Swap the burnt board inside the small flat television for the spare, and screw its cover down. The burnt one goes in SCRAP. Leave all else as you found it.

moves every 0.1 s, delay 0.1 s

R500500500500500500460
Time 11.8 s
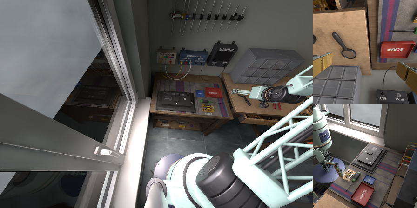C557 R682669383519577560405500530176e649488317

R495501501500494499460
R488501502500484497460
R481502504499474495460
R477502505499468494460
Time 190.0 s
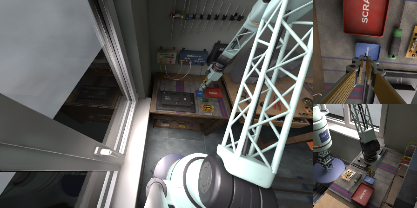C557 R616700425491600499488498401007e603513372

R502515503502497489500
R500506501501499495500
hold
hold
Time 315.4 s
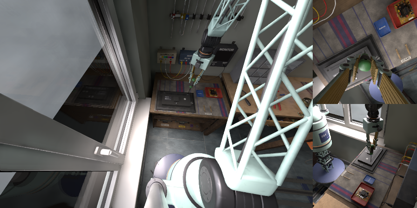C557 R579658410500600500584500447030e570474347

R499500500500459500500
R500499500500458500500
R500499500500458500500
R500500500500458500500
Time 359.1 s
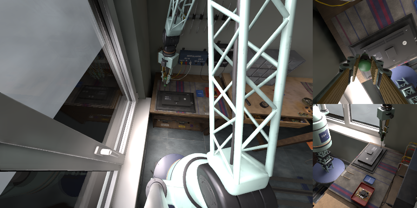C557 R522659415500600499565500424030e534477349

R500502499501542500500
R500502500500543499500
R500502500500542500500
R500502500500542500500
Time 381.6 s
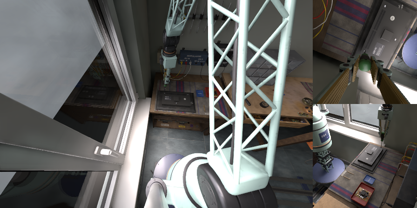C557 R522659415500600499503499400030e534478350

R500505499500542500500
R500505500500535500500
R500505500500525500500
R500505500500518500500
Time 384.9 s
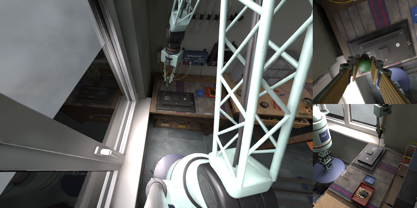C557 R527651408500600501591501458030e539469341

R511500485499461499500
R511499485499461499500
R512500484499461500500
R512499483499461500500
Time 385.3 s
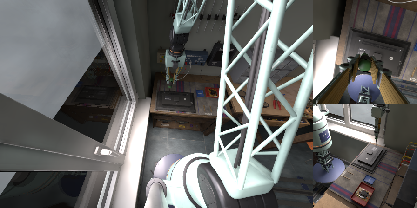C557 R532651402500600500599500516030e541467338

R513500483500462500500
R513500484499461499500
R512500485499461499500
R511500485499461499500
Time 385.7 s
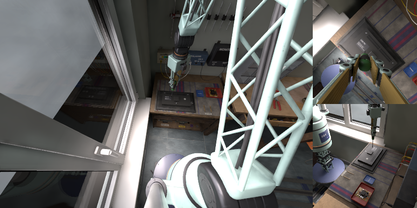C557 R537651394500600500573500568030e544464335

R511499485500462500500
R511500486499462500500
R510500487499461500500
R509500488499461499500
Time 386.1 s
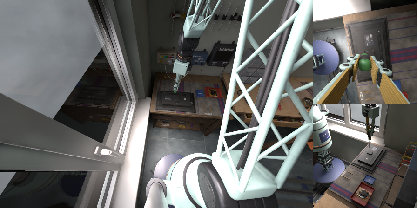C557 R542651388500600500524500597030e547462332

R509500489500461499500
R507501491500461500500
R506503492499461500500
R505503494499460500500
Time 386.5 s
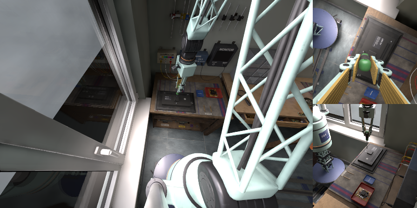C557 R546651384500600500466500594030e549461331

R504504496500460500500
R502504497500460500500
R501505498500461500500
R501505499500464499500
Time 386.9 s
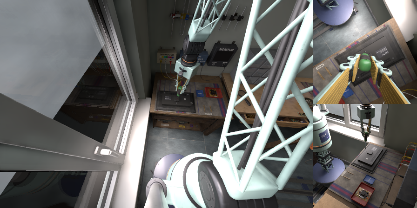C557 R547653382500600500418500558030e550462332

R502504499500471500500
R501502499500479500500
R501501499500489500500
hold
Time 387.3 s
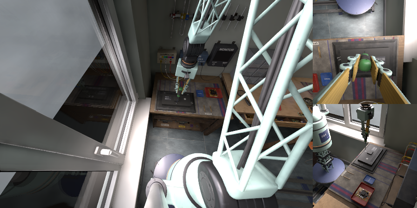C557 R547655382500600500403500522030e550463333

hold
R500500500500500500500
R500500501
R501503504
R501506507
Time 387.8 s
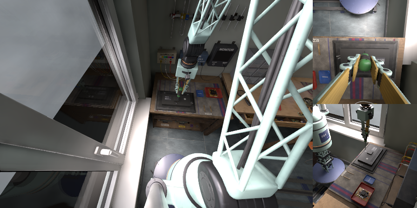C557 R548655382500600500402500521030e550463334

R501507505
R500506502
R500505500501502500500
R500506500501508500500
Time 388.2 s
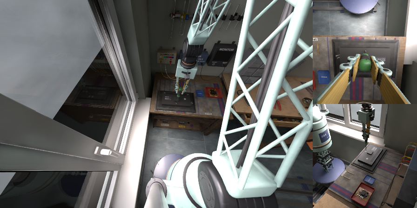C557 R548658384500600499402501521030e550465337

R501504500500521500500
R500503500500534500500
R500503500500541500500
R500503499500541500500
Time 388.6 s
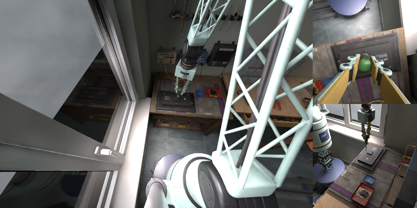C557 R548658384500600500417500555030e550465337

R500503500500541500500
R500503500500542500500
R500503500500542500500
R500503500500542500500
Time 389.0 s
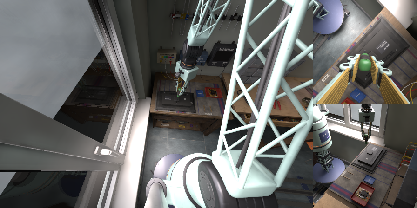C557 R548658384500600500464500593030e550465337

R500503500500541500500
R500503500500542500500
R500503500500542500500
R500503500500542500500
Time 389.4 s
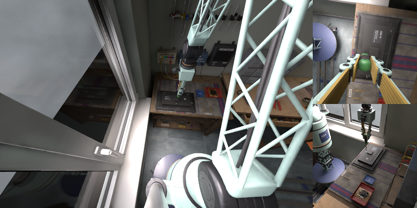C557 R548658384500600500525500597030e550466337

R500503500500542500500
R500503500500541500500
R500503500500541500500
R500503500500541500500
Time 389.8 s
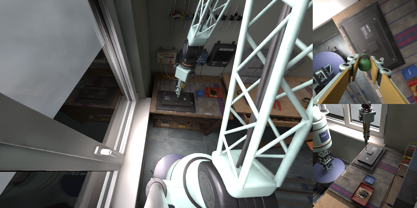C557 R548658384500600500576500565030e550466337

R500503500500542500500
R500503500500542500500
R500503499500542500500
R500503499500542500500
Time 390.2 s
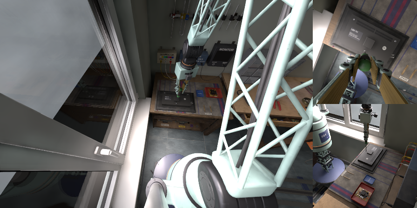C557 R548658384500600500600500508030e550466337

R500503500500542500500
R500503500500541500500
R500503500500541500500
R500503500500542500500
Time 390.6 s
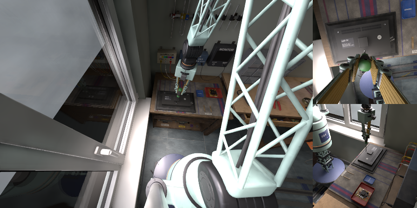C557 R548659384500600500586500449030e550466337

R500503500500542500500
R500503500500542500500
R500503500501541500500
R500503500500541500500
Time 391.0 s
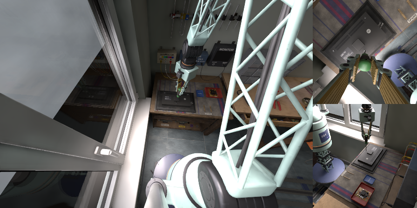C557 R548659384500600500540500408030e550466337

R500503500500541500500
R500503500501542500500
R500503499501542500500
R500503500500532500500
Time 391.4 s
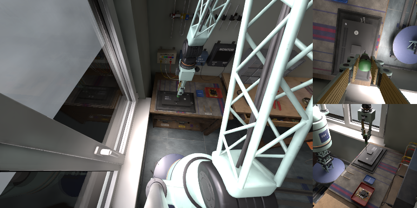C557 R548659384501600500480500402030e550466337

R500503501500516500500
hold
hold
hold
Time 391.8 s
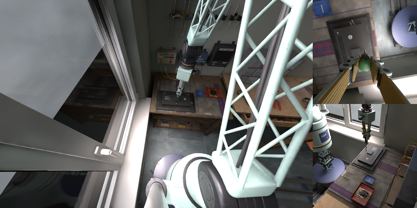C557 R548659384500600500459500409030e550466337

R501499500
R501496500500497500500
R500495500500483500500
R500497500500468500500
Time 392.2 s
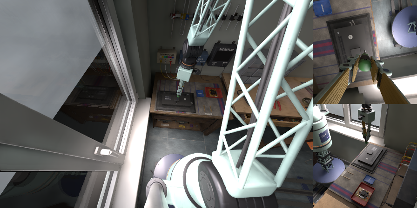C557 R548658384500600500464500407030e550465336

R500499500500461500500
R500500500500460500500
R500500500500460500500
R500500500500461500500
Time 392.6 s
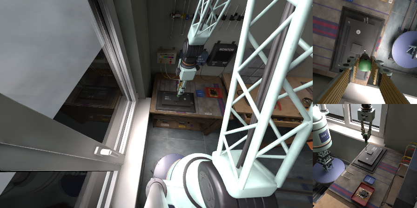C557 R548657384500600500521500402030e550465336

R500500500500461500500
R500500500500461500500
R500500500500460500500
R500499500500461500500
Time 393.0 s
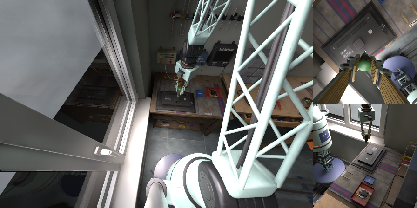C557 R548657384500600500572500430030e550465336

R499499500500461500500
R499500500500460500500
R500500500500460500500
R500500500500460500500
